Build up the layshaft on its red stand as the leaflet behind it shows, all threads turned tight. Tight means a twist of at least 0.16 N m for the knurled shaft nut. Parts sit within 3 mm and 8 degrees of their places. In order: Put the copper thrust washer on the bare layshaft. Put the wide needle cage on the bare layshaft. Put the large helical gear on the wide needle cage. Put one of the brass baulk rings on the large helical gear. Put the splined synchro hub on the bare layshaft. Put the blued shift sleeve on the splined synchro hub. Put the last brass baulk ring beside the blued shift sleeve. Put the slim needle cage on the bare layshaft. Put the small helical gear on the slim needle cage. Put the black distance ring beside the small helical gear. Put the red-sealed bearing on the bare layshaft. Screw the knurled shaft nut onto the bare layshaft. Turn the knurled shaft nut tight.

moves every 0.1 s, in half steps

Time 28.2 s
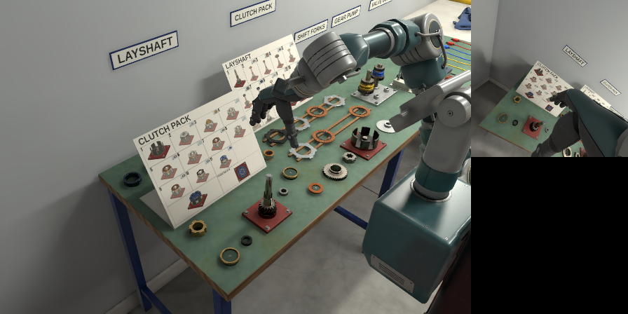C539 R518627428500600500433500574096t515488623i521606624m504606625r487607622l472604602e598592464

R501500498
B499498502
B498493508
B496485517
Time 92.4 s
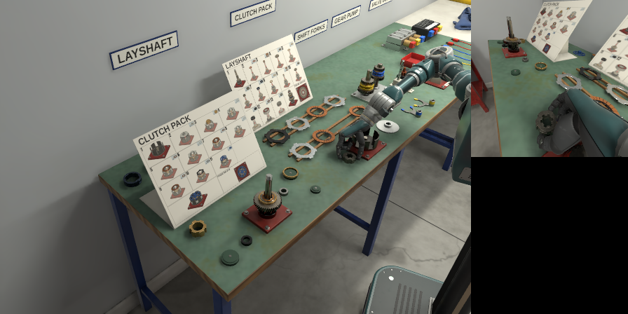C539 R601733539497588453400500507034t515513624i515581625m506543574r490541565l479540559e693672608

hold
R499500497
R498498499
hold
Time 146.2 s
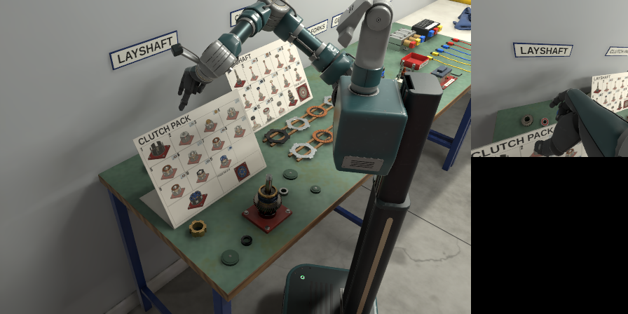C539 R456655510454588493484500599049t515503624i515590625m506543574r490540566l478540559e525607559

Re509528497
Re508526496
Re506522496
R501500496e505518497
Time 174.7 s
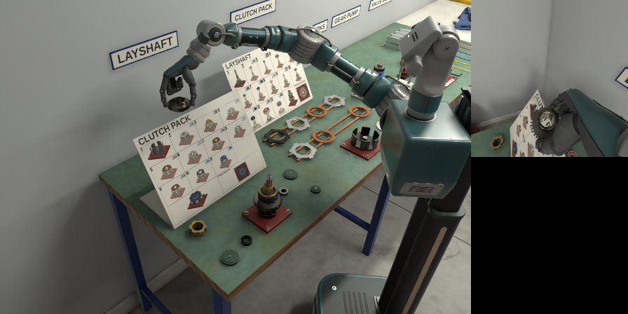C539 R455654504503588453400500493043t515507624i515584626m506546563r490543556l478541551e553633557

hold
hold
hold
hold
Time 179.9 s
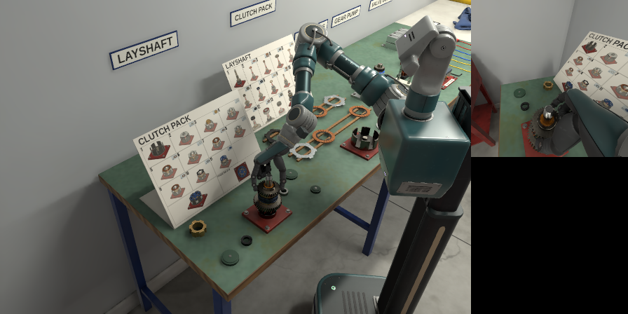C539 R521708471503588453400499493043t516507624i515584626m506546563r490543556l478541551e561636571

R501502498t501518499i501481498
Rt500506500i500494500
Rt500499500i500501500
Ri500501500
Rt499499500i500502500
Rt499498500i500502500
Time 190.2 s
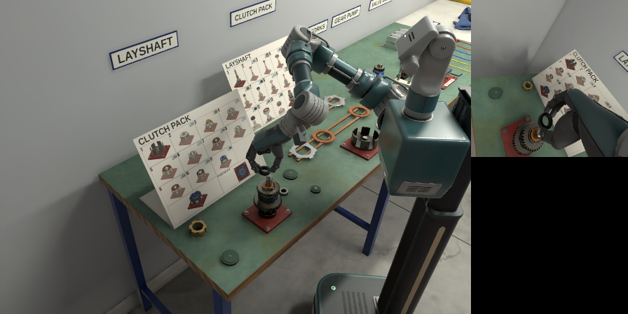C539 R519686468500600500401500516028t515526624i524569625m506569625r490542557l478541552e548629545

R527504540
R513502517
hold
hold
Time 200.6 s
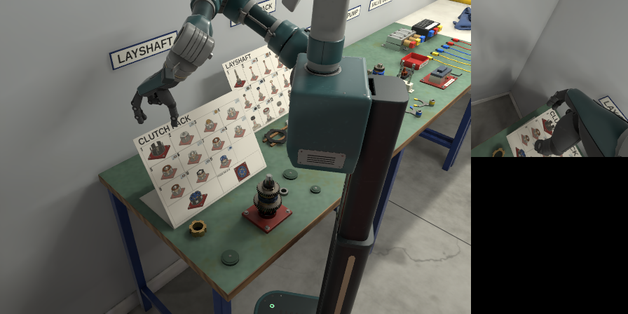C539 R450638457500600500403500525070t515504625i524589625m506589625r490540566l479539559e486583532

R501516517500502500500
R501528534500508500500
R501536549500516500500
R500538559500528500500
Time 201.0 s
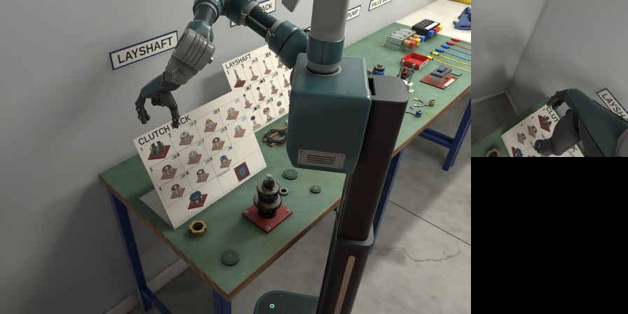C539 R449645465500600500406500533070t515504625i524589625m506589625r490540566l479539559e488586538

R501538561500536500500
R499536561502540501500
R499532561502540501500
R500530563503540499500
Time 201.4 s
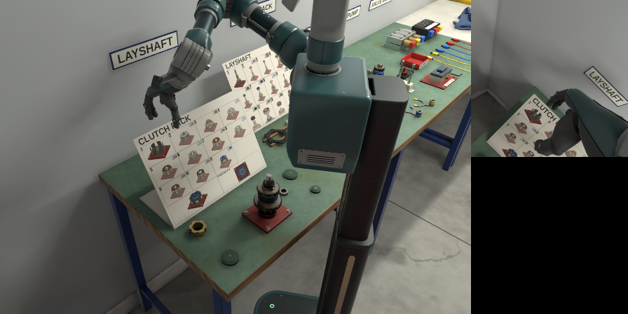C539 R449652479500600500419500559070t515504625i524589625m506589625r490540566l479539559e490590543

R502526566501540498500
R499522567500540500500
R499520569502538501500e524496525
R500516570502538501500e527482519
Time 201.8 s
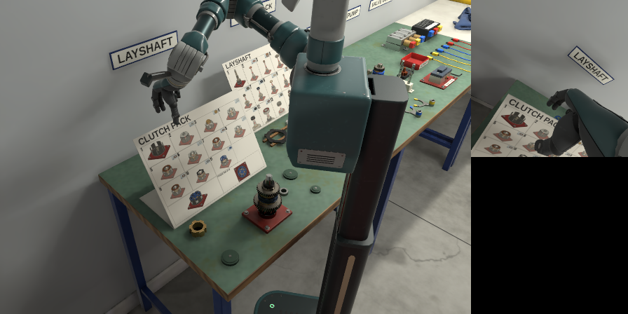C539 R449657495500600500439500580070t515504625i524589625m506589625r490540566l479539559e494593549

R501508568500540500500e528490524
R500504570500540500500e526498523
R500504571502540501500e527488519
R498502571502540501500e527490519
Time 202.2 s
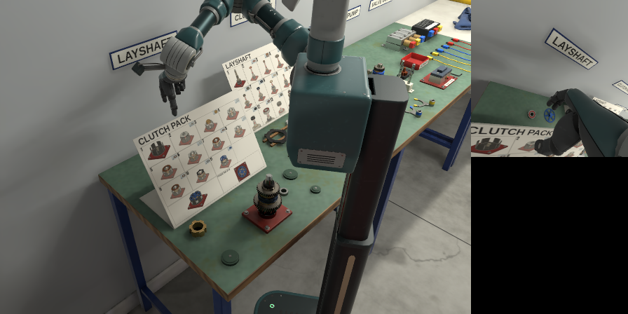C539 R448659510500600500466500594070t515504625i524589625m506589625r490540566l479539559e500590554

R499500569500540500500e525502521
R499504569501540498500
R500510570501538498500
R500522565502538501500
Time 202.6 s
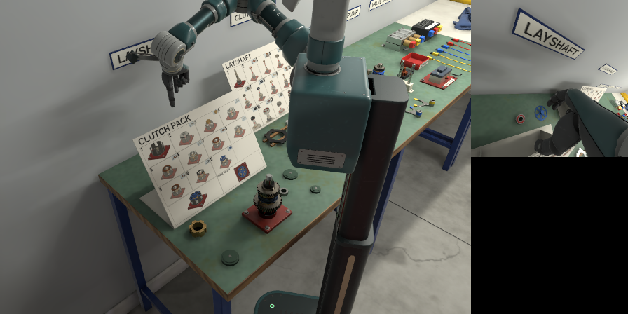C539 R448660526500600499494501600070t515504625i524589625m506589625r490540566l479539559e504592558

R499534561502540501500
R500546551502540501500
R501554542500540500500
R501562534500540500500
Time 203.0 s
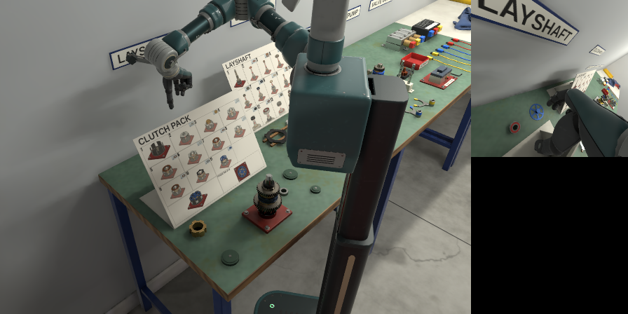C539 R448671537500600499524501597070t515504625i524589625m506589625r490540566l479539559e504598560

R500566525502540501500
R501570517502538501500e477534493
R500570513500538500500e476534490
R502572507500540500500
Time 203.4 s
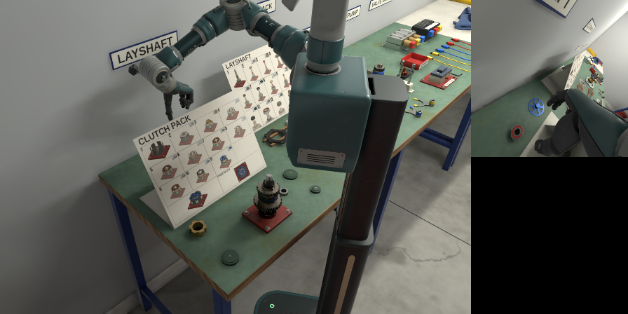C539 R447686541500600500550500586070t516504625i524589625m506589625r490540566l479539559e500605559

R503572503500540500500
R502572501500538500500
R501572498500538500500
R503572499500540500500
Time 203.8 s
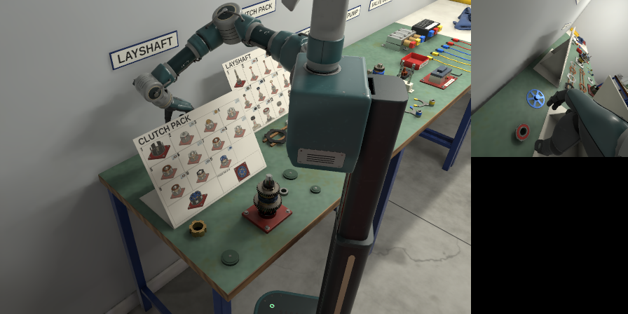C539 R447702542500600500573500568070t515504625i524589625m506589625r490540566l479539559e494615556

R503572497500540500500
R503572499500540500500
R501572498500538500500
R501570498502538501500
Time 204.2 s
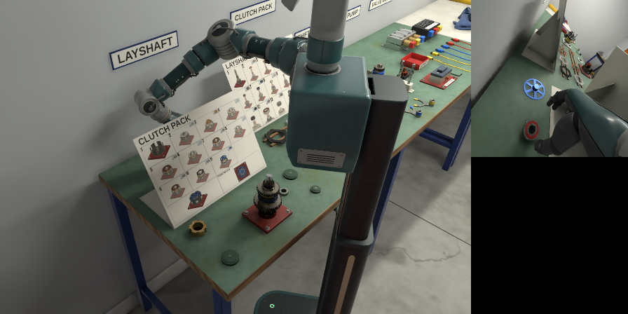C539 R447718542501600500590499544070t515504625i524589625m506589625r490540566l479539559e491626552

R501566496502538501500
R503552497499532502500
R503534497499522502500
R503514499
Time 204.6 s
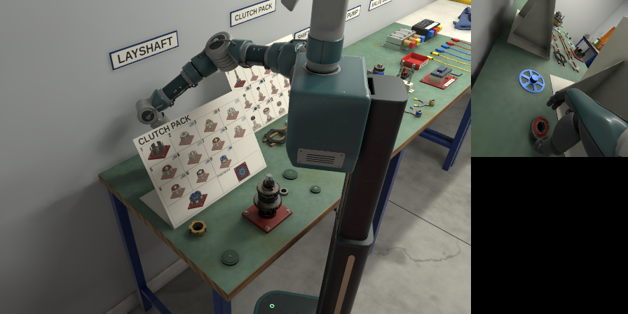C539 R448728542500600500597500525070t515504625i524589625m506589625r490540566l479539559e489635549

R501504498500504500500
hold
hold
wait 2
R503496499
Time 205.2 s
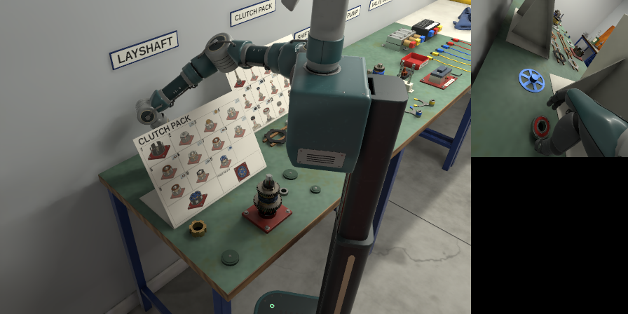C539 R447728542500600500597500524070t515504625i524589625m506589625r490540566l479539559e489636549

hold
hold
hold
R499512496t500504500i500495500m500495500
R496526492
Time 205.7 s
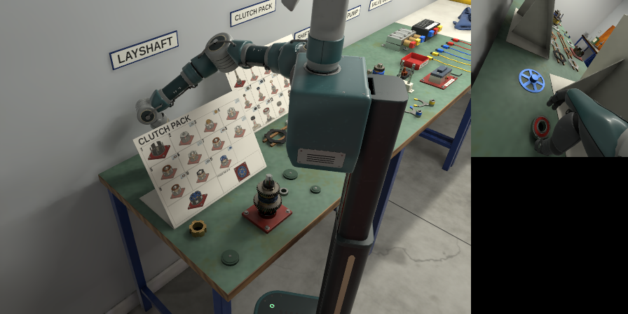C539 R447729542500600500597500524068t516505625i524588625m506588625r490540566l479539559e489636548

R497530491500498500500t499504500m500495500
R500520494t499504500i500496500m500496500
R503510497t500504500
hold
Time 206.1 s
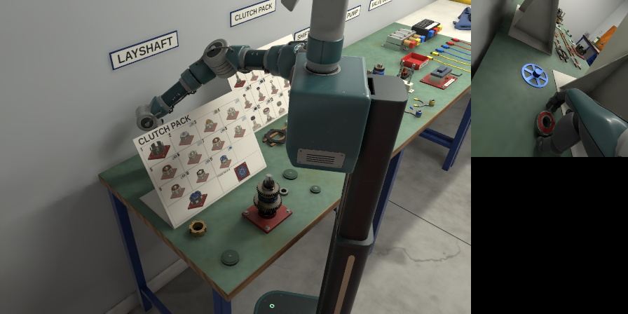C539 R447734541500600500597500525057t515510625i524582625m506582625r490540566l479539559e487639546

Rt500505500i500497500m500497500r500500499
R501498498t500501500i500499500m500499500r500500499
Rt500505500i500497500m500497500
Rt500502500i500497500r500500501
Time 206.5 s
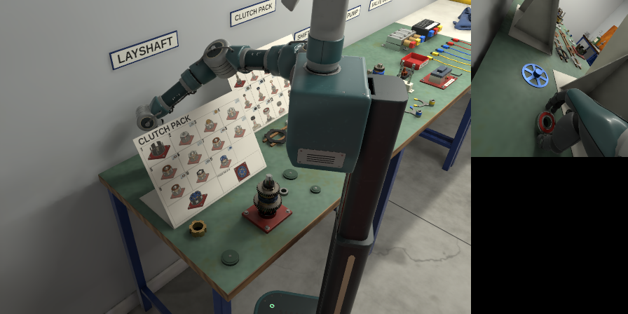C539 R446734541500600500597500525052t515513625i524580626m506580625r490540565l479539559e487639546

Rt500504500i500495500m500495500r500500501
Rt500504500i500495500m500495500
Rt500504500i500495500m500495500
Rt500500499i500494500m500495500
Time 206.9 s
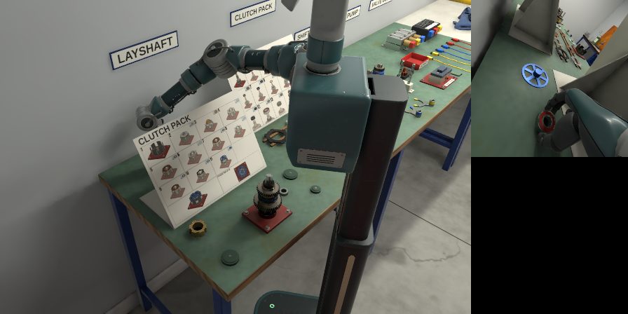C539 R447734541500600500597500525043t515516625i524575626m506575625r490540566l479539559e487639546

Rt500504499i499498499m500498499
Rt501514498i499495499m500496499r500500498l500500499
Rt502524495i499492498m500493497r500500497l500500497
R503496497t502524495i499489498m500491497l501500497
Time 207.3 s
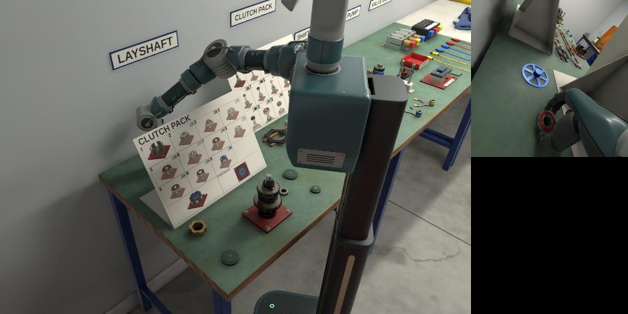C539 R447734541500600500597500525040t515519624i524574625m506574625r490540564l479539557e487639546

R503480497t502524495i499487498m500489497r500500497
R501458498r500500497l501501498
R501428498l500500498
R503402499r500500497l500500498
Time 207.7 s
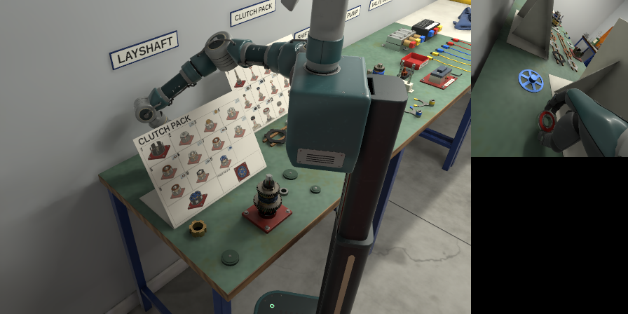C539 R446723541500600500597500525040t515519624i524574626m507574625r490540561l479540555e489634549

R503388497r500500497l500500498
R503386497
R503388497r500501497l500501498
R503388497
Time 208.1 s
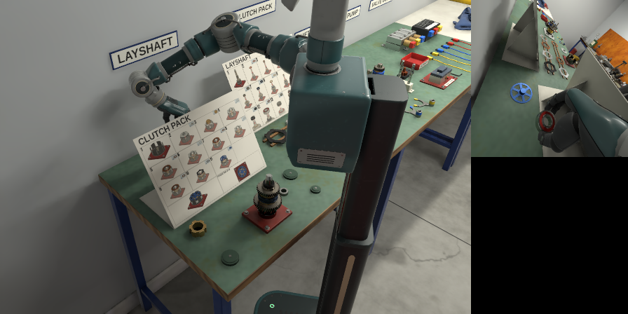C539 R447699541500600500597500524040t515519624i524574626m507574625r490540558l479540552e493622555

R504388493500500500500e515438511
R510388489e511426504
R516390482r499501499l500501499e515422501
R525394475e518432502
